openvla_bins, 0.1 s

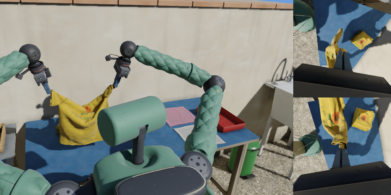R -168 -71 1345, -37 83 42, -35 -54 76, 3. L -484 -33 1220, 14 76 63, -39 -54 74, 3. Base. Camera 1736, 5 -91 -41

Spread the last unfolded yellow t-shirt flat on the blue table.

134 117 128 130 128 130 0 132 117 128 131 128 128 0 128 128 128
